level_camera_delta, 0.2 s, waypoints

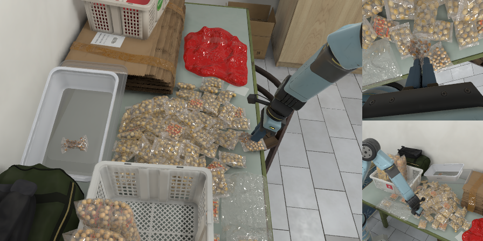R 299 831 719, -27 96 6, 22 0 98, 8. Camera 936, 4 73 68, 100 -5 0

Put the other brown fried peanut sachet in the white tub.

R486480501501500500501
